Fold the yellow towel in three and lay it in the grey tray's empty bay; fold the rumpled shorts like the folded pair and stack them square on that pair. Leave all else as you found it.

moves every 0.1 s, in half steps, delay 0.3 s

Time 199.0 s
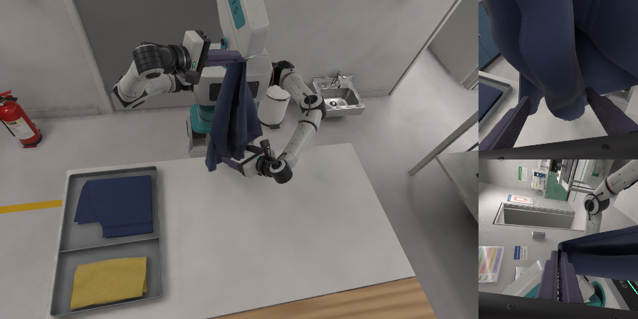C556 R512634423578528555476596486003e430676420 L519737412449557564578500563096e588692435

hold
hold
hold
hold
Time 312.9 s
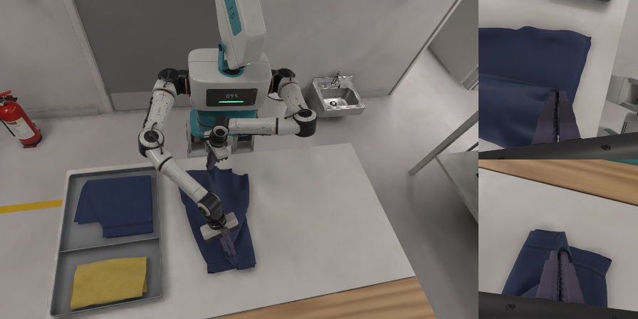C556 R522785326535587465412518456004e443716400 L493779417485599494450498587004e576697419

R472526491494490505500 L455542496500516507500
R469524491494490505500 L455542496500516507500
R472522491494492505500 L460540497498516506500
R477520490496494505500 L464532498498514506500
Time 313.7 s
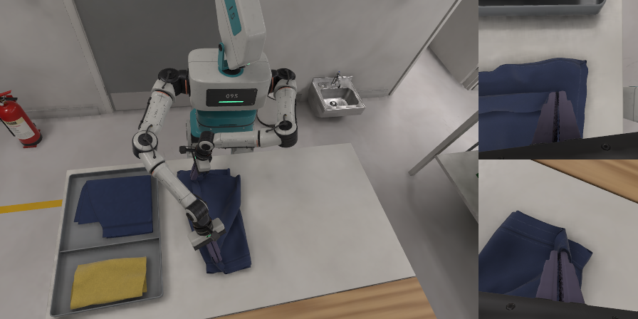C556 R509796323532587464416509447004e438721401 L476796413477597494468498595004e564710417

hold
hold
hold
hold
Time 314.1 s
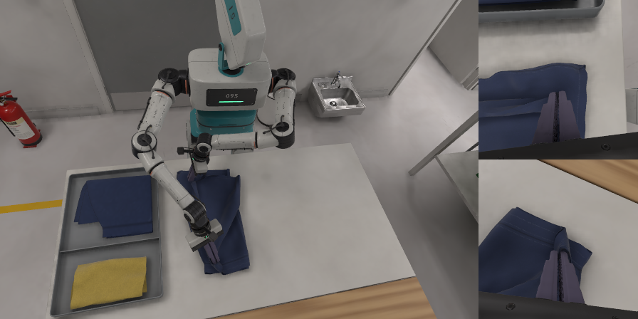C556 R508797322532587463416508446004e437721402 L474797413476597495470498595004e563711417

hold
R501500498 L498498503
L496492502500502503500
R500498497 L492482501
R498496499 L487476500501502506500
R497496498 L483476499500502507500
R497496498 L478480499500504507500
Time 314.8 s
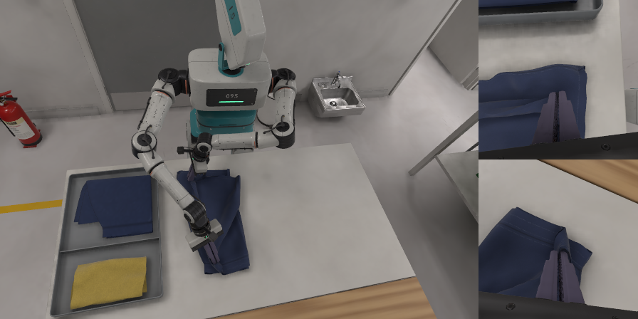C556 R508797323532587463416508446004e437721402 L474795413475597494471498596004e563710417

R495498496 L475486496500504507500
R492498497 L472494497500504507500
R491498496 L470502497498504509500
R492498497 L467508497498504509500
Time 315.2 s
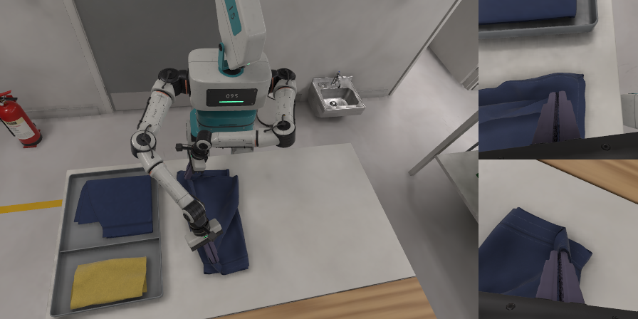C556 R507796323532587463417508445004e436721402 L470791412471595494473498596004e563709417

R494500495 L470514497500504507500
R494502495 L477516497498504506500
R495504496 L483520499
R498504496 L487522500502502504500
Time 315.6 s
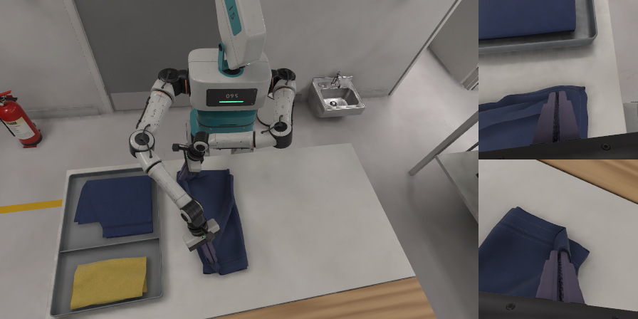C556 R505796322532587463417508445004e435721402 L463792410466594493475498597004e560712418

R500504497 L492518501502502504500
R500504497 L495512504
hold
hold
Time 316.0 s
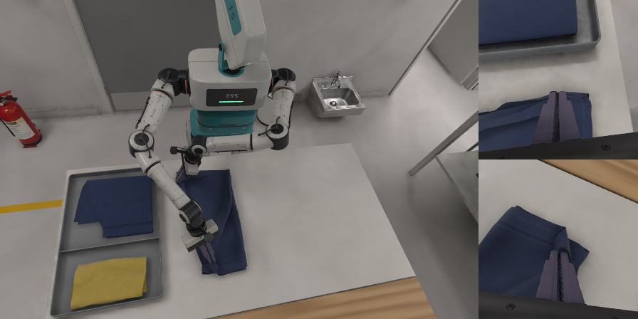C556 R505797322532587463416508446004e435721402 L461796410463593492476498597004e558715418

L499502504
hold
R500500500500500500500 L500500500500500500500
hold
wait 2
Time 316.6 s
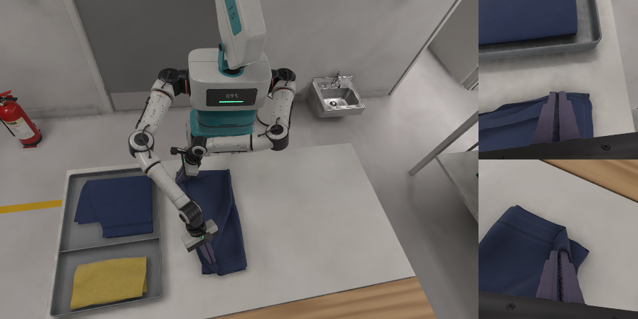C556 R504797322532587463416508446004e434721402 L461796409463593492475499597004e558715418

R500500500500500500500 L500500500500500500500
hold
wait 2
R501502498500500500518 L499500502500500500518
hold
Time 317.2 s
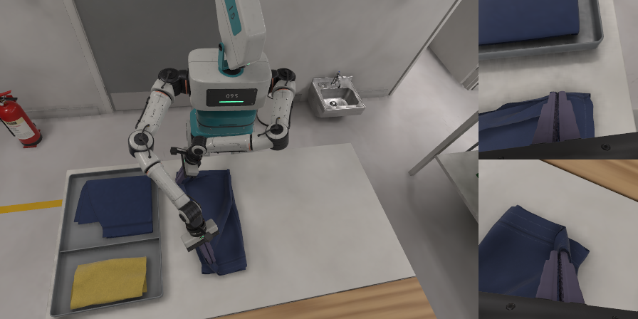C556 R504797322532587463416508446004e434721402 L461796409464593491475499597004e558715418

hold
R500500500 L500502503502502501500
hold
hold
R500502500500500500522 L501500498500500500522
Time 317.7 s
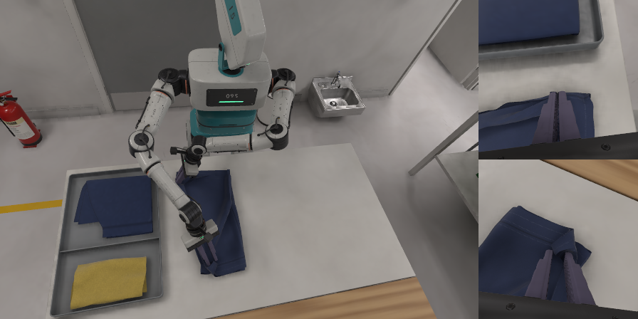C556 R504797322532587463416508446022e434721402 L461796409464593491475499597022e558715418

hold
hold
R501500498499498502500 L499502502
R501502496497498500500 L499504504502502501500
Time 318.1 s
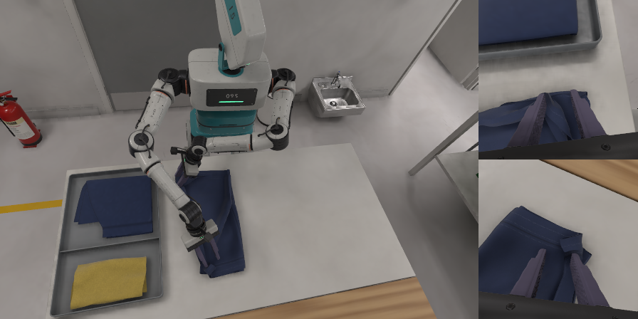C556 R504797322532587463416508446044e434721402 L461796409463593492476499597044e558715418

R499500494 L498504506
R498500496 L498500506
R493486487 L492486517
R484470475 L485468529
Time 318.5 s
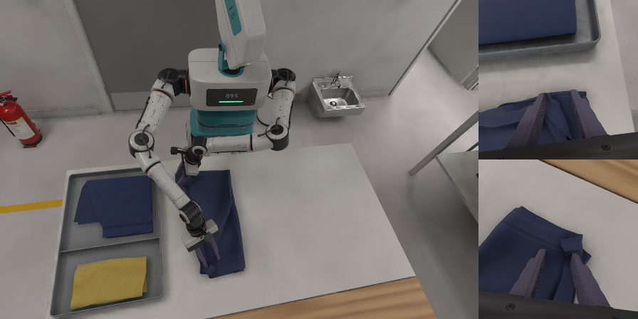C556 R504797322532587463417507445044e435721402 L461797410463593492476498597044e558716418

R479450479 L488452526
R480438493 L499438512
R480432503 L511434498
R478438509500502500500 L518438493
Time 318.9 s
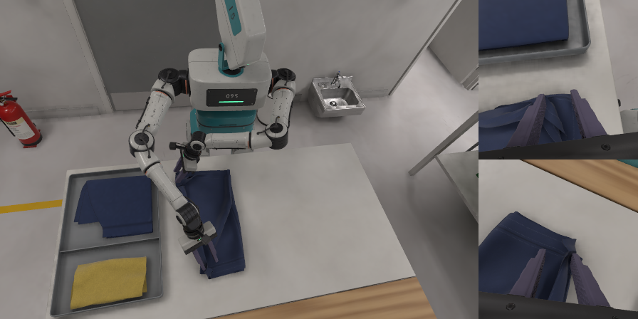C556 R501791318532587463417507445044e435720402 L458791415463592492476498597044e557712418

R477448510506512499500 L522448491502500497500
R474458511512524497500 L523458493502500494500
R473464509514530495500 L527466491502502491500
R470468510514532495500 L530470490502502491500
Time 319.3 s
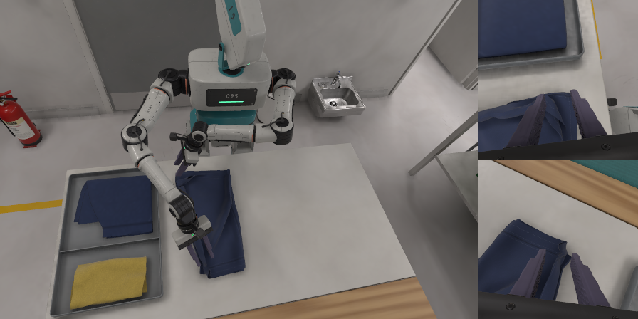C556 R497778319531587462415508449044e429713403 L462777414464593493476498597044e561705418

R469470511515530497500 L531470489502500491500
R467470510515530497500 L536472489502500491500
R466472509514532495500 L538472489500502493500
R464474511514532495500 L543474487500502493500
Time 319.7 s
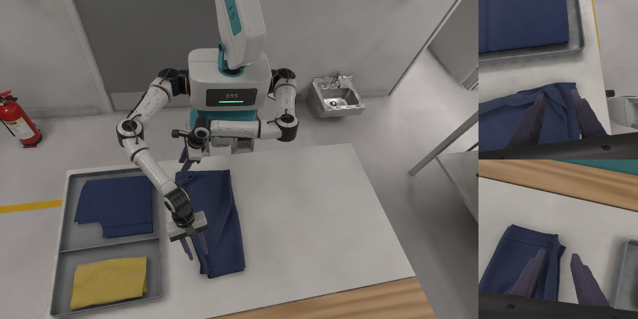C556 R490770321525590465406515471044e427708404 L468770412469595494477499597044e564701418

R463478512515530497500 L545478487502500491500
R463478512515530497500 L547480485502500491500
R460480512515532494500 L549482485502502491500
R459484511514532495500 L552484484502502491500
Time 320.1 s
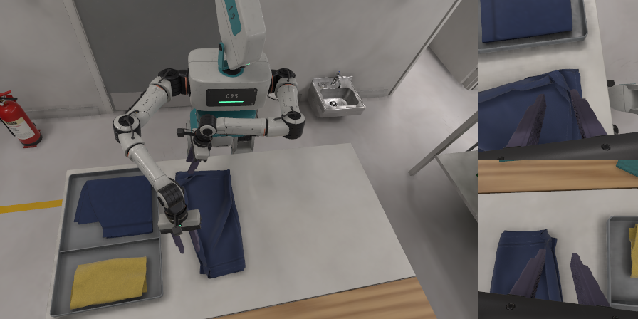C556 R482764324521593470402520496044e425704405 L478764409475597495478499597044e569697419

R456486512515532497500 L553486483502500491500
R455490513515530497500 L557488481502500491500
R457494513514528495500 L558492484502502491500
R462496511512526497500 L552496484502502494500
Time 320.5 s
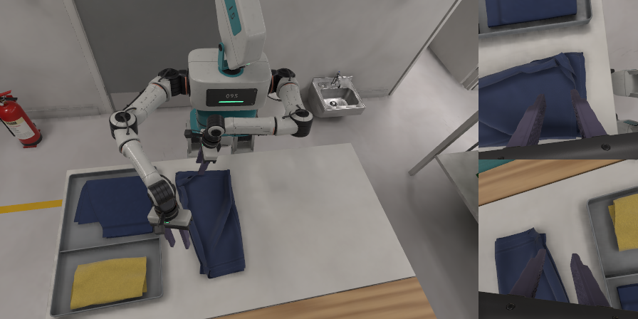C556 R473761326517595475405523522044e422702406 L489761406480598496478499598044e576695420

R471496508510520497500 L543498487501500496500
R481498505506512499500 L529500492501500496500
R488500503503506500500 L514500495
hold
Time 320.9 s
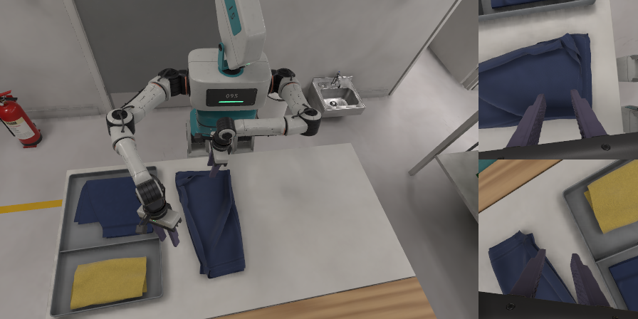C556 R465759329516597481412523542044e420701408 L500759402485599497479499598044e583694421

hold
R503500500500500500500
hold
R500500500 L496504502
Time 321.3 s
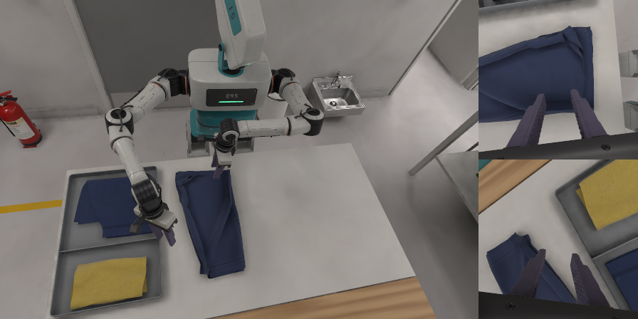C556 R464759329516597482413522544044e419701408 L502759402486599498479499598044e584694421

L491510506500500500504
L480520510
L466528515499500502508
L457538520
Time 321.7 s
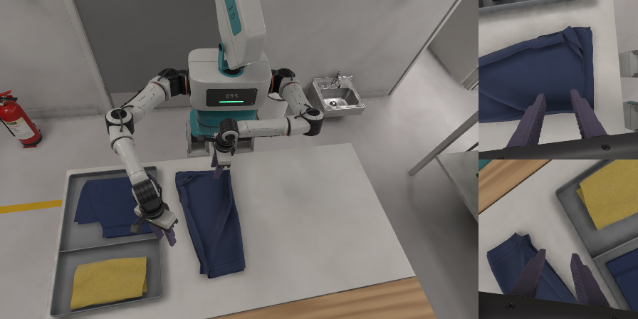C556 R464759329516597482413522544044e419701408 L501760402486599498479499598044e583695421

L452548524499500502508
L449554524498498503500
L447554523
L450554522500500503500
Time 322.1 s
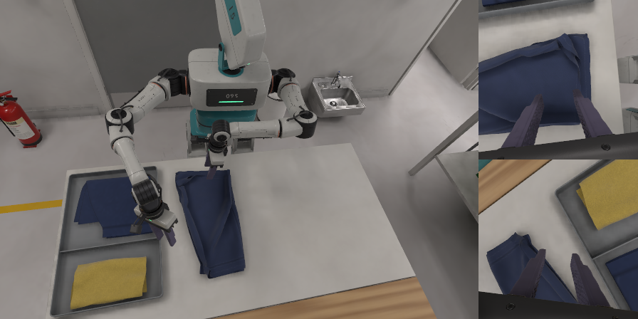C556 R464759329516597482413522544044e419701408 L492769406485599497479500598056e576698419

L453556519
L458554518499500502500
L462548517
L473538512
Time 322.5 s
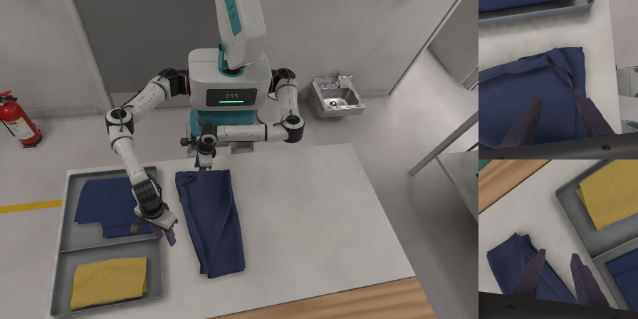C556 R464759329516597482413522544044e419701408 L481781411484599497479500598056e566704418

L482524507
L492512504
hold
hold
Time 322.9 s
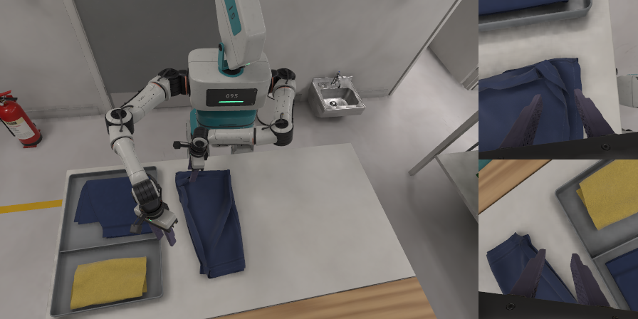C556 R464759329516597482413522544044e419701408 L475789414484599496479500598056e560708418

L500500500
hold
L498502499
L498508499
L498516499
L498524499
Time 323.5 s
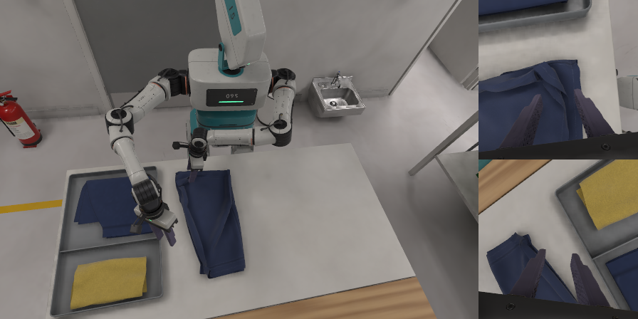C556 R464759329516597482413522544044e419701408 L475790414483599496479500598056e559709418

L497528498
L496528499502502501500
L497522500
L498516499
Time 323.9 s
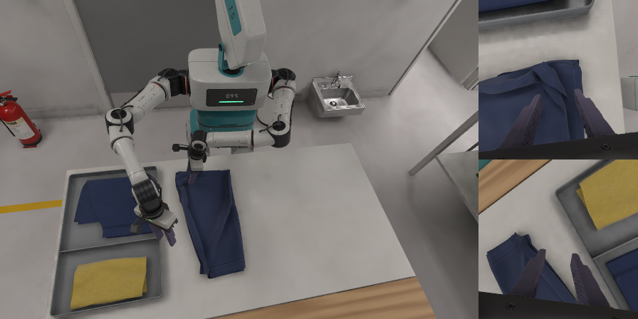C556 R464759329516597482413522544044e419701408 L474794414483599496479500598056e559711418

L500508497
L500504500
hold
L500500500
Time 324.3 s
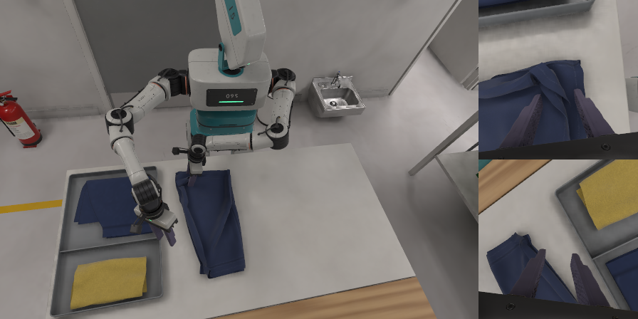C556 R464759329516597482413522544044e419701408 L474798413483598497479499598056e558714418

L500500500499500502493
hold
L500500503500500500484
hold
